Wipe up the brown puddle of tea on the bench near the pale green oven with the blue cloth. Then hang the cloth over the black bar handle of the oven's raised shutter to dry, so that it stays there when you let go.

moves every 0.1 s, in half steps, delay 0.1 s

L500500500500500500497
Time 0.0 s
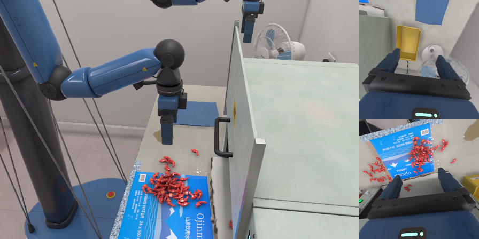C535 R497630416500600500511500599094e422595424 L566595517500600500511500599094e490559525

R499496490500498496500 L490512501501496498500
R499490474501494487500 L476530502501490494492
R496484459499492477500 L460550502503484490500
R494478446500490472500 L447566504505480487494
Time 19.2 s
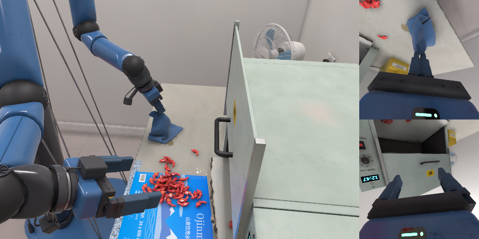C535 R488601341576541551444500583094e418587386 L487664491538590521453499588005e412597537

L493578496
L498568499
L503558502
L507550504
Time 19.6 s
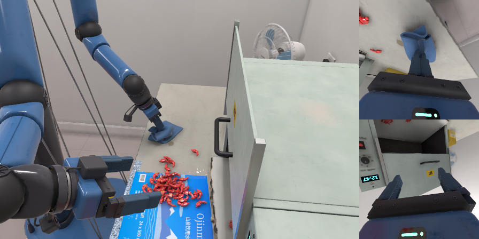C535 R488601341576541551444500583094e418587386 L486681490537591520453500588005e415597534

L509542505
L506524506
L501508503
hold
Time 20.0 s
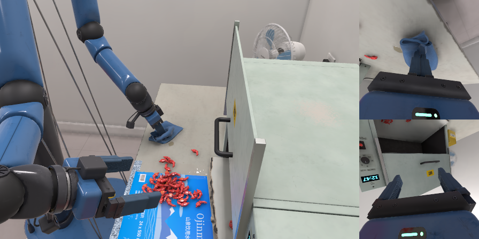C535 R487601341576541551444500583094e418587386 L487687490537591519453500588005e418597531

hold
L475506504
L453506501
L464506479
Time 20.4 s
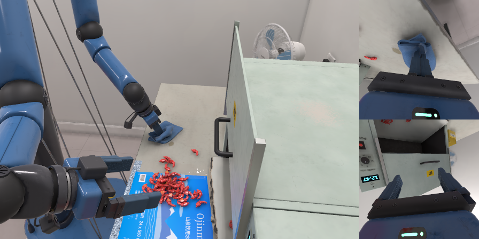C535 R488601341576541551444500583094e418587386 L484688491537591520453500588005e417597532

L487502458
L521502452
R501502498 L548502461
L563502483500500500500
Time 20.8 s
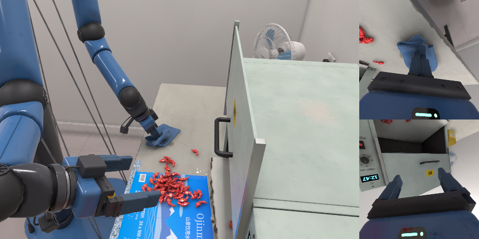C535 R487600341576541551444500583094e418587386 L484688483537591520453500588005e419597529

L566502510
L554502535
L537502556
L511502566
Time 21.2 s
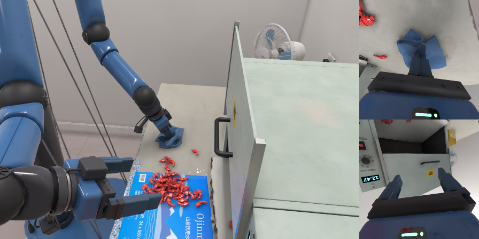C535 R488601341576541551444500583094e418587386 L497688486537591519453500588005e425596523

R499498502 L485502567
L460500553
L442502536
L435502509
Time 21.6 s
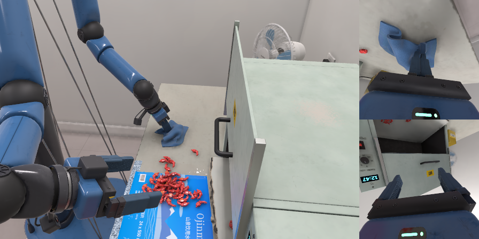C535 R488601341576541551444500583094e418587386 L492688498537591519453501588005e418597531

L436500482
L449502460
L470502444
L498500439
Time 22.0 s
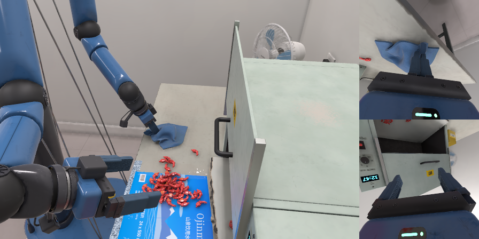C535 R487601341576541551444500583094e418587386 L480688493538590520453500588005e414597536

L523500439
L545500454
L558502475
L564502502
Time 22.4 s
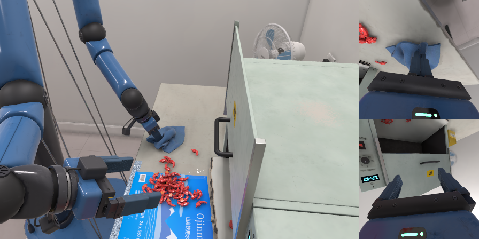C535 R488601341576541551444500583094e418587386 L487688482537591520453500588005e421596526

L559500526
L541500549
L520502562
L493502565
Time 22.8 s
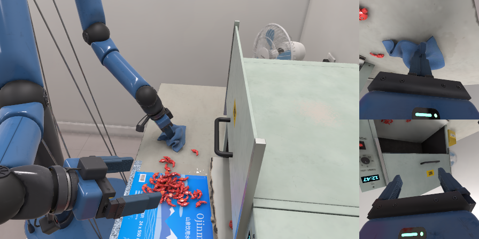C535 R488601341576541551444500583094e418587386 L498688488537591519453500588005e425596524

L468502560
L446502543
L434502520
L435502493
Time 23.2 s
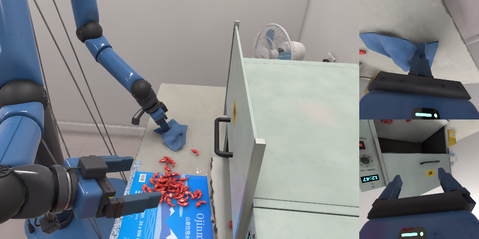C535 R488601341576541551444500583094e418587386 L490688499538591520453500588004e416597533

L442498472
L464480463500508500500
L484458468501516498500
L501428482501524494500
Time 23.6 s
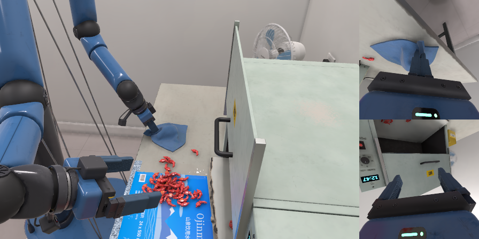C535 R488601341576541551444500583094e418587386 L480685493539590519457500590004e413597537

L511404493502530492500
L514394499502534492500
L516394500502534492500
L516394496503534490500
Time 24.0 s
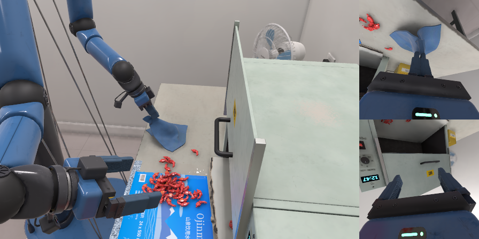C535 R488601341576541551444500583094e418587386 L482664491547588509478501598004e407595545

L516394488501536489500
L516396479501536489500
L519396471500534491500
L519398463499534490500
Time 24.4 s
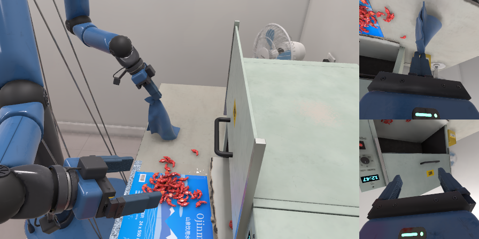C535 R488601341576541551444500583094e418587386 L486641487554584497505501600004e402594550

L517402454498534492500
L517406450498532492500
L519406446498532492500
L518408448498532492500
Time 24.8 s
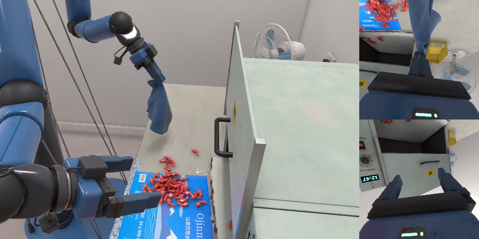C535 R488601341576541551444500583094e418587386 L490620477557580482530501595004e404595546

L516412452498530492500
L512428459497524494500
L508448470498518496500
L504472484499510497500
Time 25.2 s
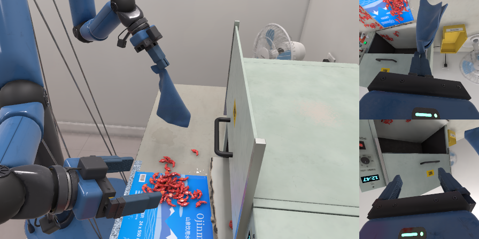C535 R488601341576541551444500583094e418587386 L493602467555577469549500587004e412597537

hold
L500498500500502500500
L499500502
hold
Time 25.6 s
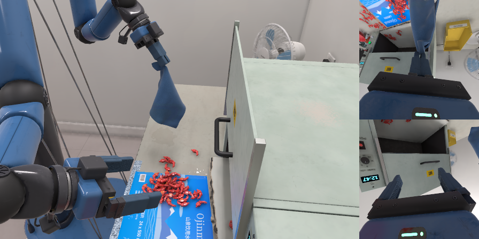C535 R488601341576541551444500583094e418587386 L493600466555577467552500586004e414597535

hold
hold
hold
hold
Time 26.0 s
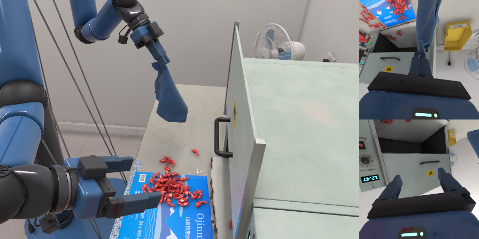C535 R488601341576541551444500583094e418587386 L493600466555577467552500586004e414597535

hold
hold
hold
hold
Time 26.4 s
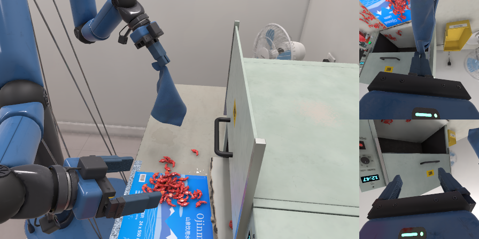C535 R488601341576541551444500583094e418587386 L493600466555577467552500586004e414597535

hold
hold
hold
hold
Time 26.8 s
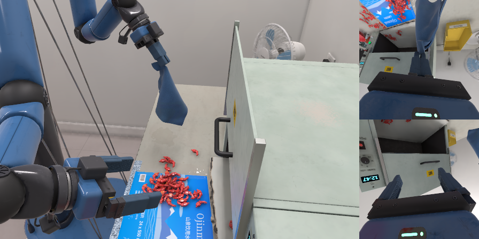C535 R488601341576541551444500583094e418587386 L493600466555577467552500586004e414597535

hold
hold
hold
hold
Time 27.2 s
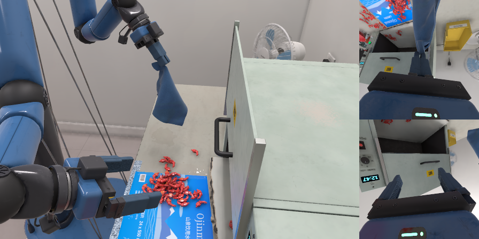C535 R488601341576541551444500583094e418587386 L493600466555577467552500586004e414597535

hold
hold
hold
hold
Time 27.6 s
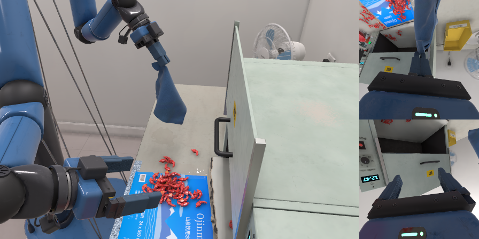C535 R488601341576541551444500583094e418587386 L493600466555577467552500586004e414597535

hold
hold
hold
hold
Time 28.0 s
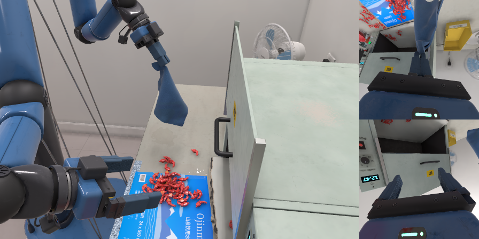C535 R488601341576541551444500583094e418587386 L493600466555577467552500586004e414597535

hold
hold
hold
hold
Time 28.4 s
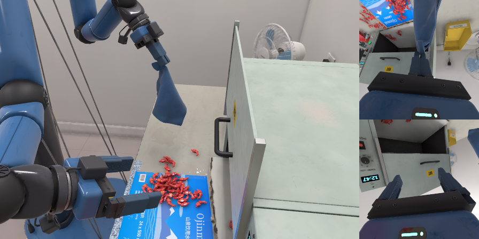C535 R488601341576541551444500583094e418587386 L493600466555577467552500586004e414597535

hold
hold
hold
hold
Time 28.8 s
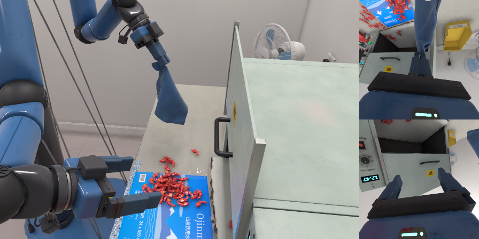C535 R488601341576541551444500583094e418587386 L493600466555577467552500586004e414597535

hold
hold
hold
hold
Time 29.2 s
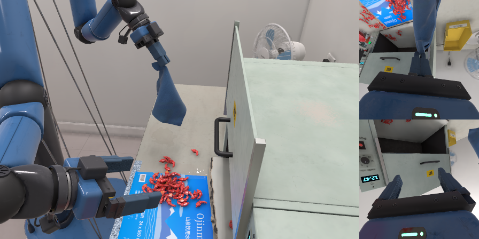C535 R488601341576541551444500583094e418587386 L493600466555577467552500586004e414597535

hold
hold
hold
hold
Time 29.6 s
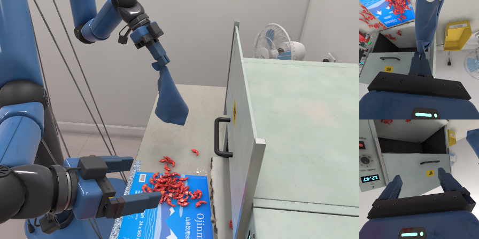C535 R488601341576541551444500583094e418587386 L493600466555577467552500586004e414597535

hold
hold
hold
hold
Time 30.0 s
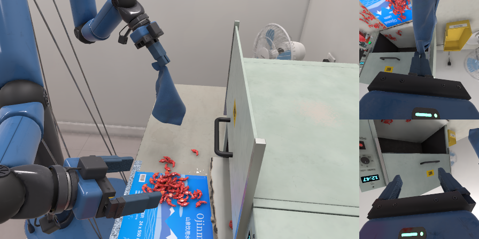C535 R488601341576541551444500583094e418587386 L493600466555577467552500586004e414597535

hold
hold
hold
hold
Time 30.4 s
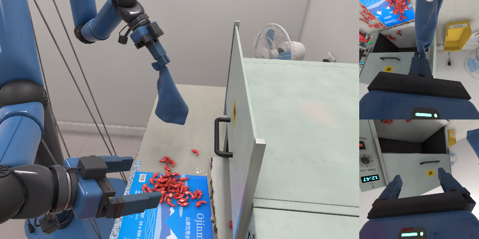C535 R488601341576541551444500583094e418587386 L493600466555577467552500586004e414597535

hold
hold
hold
hold
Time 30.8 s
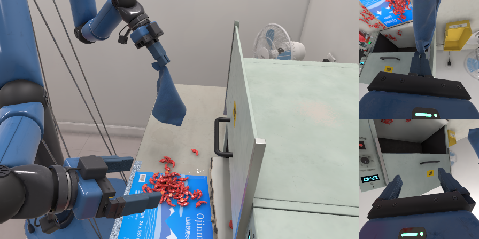C535 R488601341576541551444500583094e418587386 L493600466555577467552500586004e414597535

hold
hold
hold
hold
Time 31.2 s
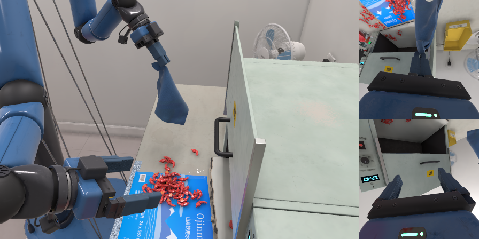C535 R488601341576541551444500583094e418587386 L493600466555577467552500586004e414597535

hold
hold
hold
hold
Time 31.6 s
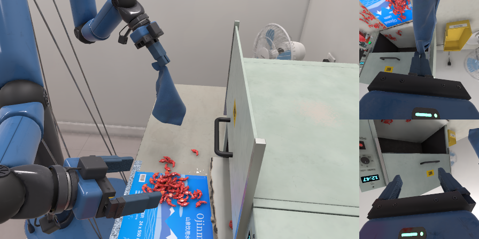C535 R488601341576541551444500583094e418587386 L493600466555577467552500586004e414597535

hold
hold
hold
hold
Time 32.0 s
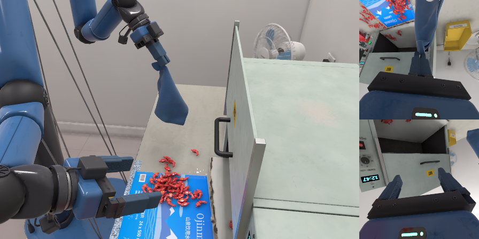C535 R488601341576541551444500583094e418587386 L493600466555577467552500586004e414597535

hold
hold
hold
hold
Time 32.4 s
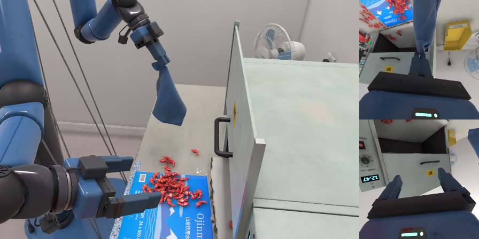C535 R488601341576541551444500583094e418587386 L493600466555577467552500586004e414597535

hold
hold
hold
hold
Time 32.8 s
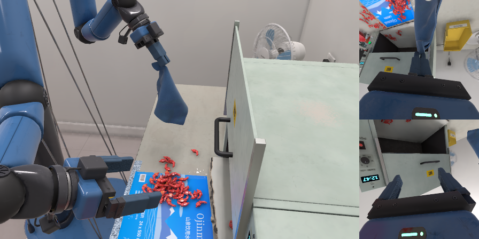C535 R488601341576541551444500583094e418587386 L493600466555577467552500586004e414597535

hold
L505484480
L511466456499500497500
L516452435
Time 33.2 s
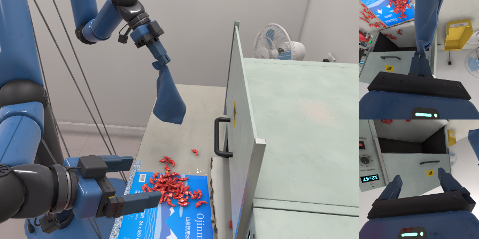C535 R488601341576541551444500583094e418587386 L494598463555576467551500586004e416597533

L520444424498500499500
L522438418497500498500
L522436418498502496500
L521436420
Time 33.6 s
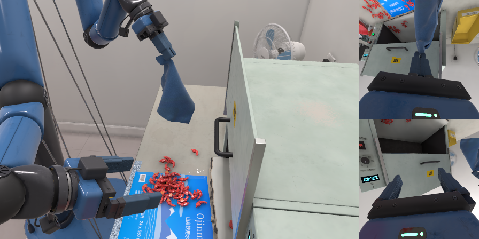C535 R488601341576541551444500583094e418587386 L499585446557575466551500586004e428595517

L520436421498500496500
L521436420
L522438418498502496500
L522438418
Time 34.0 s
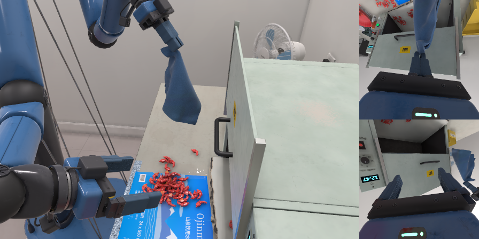C535 R488601341576541551444500583094e418587386 L504571428558573465551500586004e439587498

L523438419498500496500
L529440420
L536444421498502496500
L544452426
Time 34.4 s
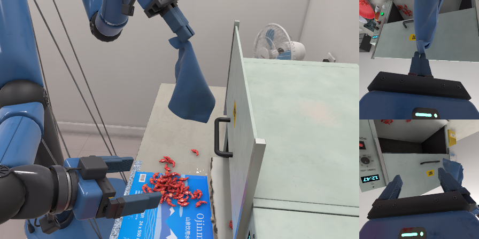C535 R488601341576541551444500583094e418587386 L510558410560572465551500586004e446575481

L552462433
L560472442
L564480449
L558488459
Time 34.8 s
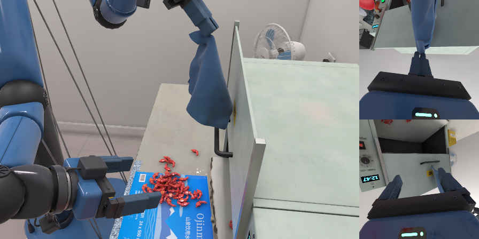C535 R488601341576541551444500583094e418587386 L522550396560571464552499586004e454561471

L548494472
L526498487
L508500498498500499500
hold
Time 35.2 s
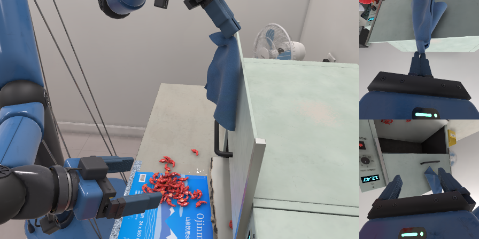C535 R488601341576541551444500583094e418587386 L530549390560571464552500586004e459552467

hold
hold
hold
L500500500
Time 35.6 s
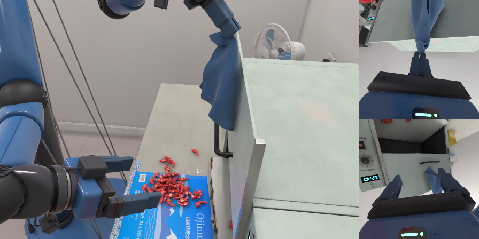C535 R488601341576541551444500583094e418587386 L530549390561571464552500586004e459552467

hold
hold
hold
hold
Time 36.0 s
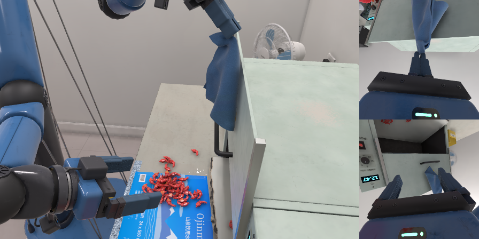C535 R488601341576541551444500583094e418587386 L530549390560571464552500586004e459552467

hold
hold
L500526500
L500552500
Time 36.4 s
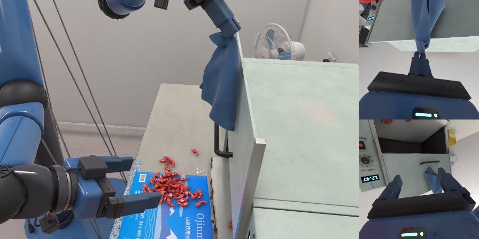C535 R488601341576541551444500583094e418587386 L530550390561571464552500586004e459552467

L499568502
L499570502
L500576500
L500580500
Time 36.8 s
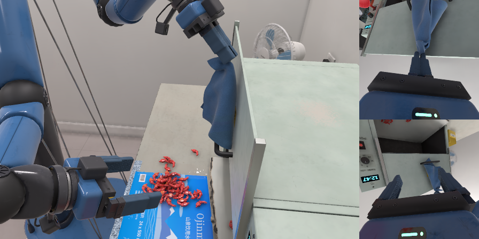C535 R488601341576541551444500583094e418587386 L530565390560571464551500586004e456559471

L499578502
L499578502
L500578500
L497576501
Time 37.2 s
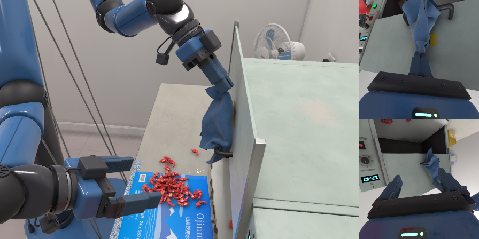C535 R488601341576541551444500583094e418587386 L530583390560571464551500586004e454565475

L495574501
L490570501
L471554502
L453542505
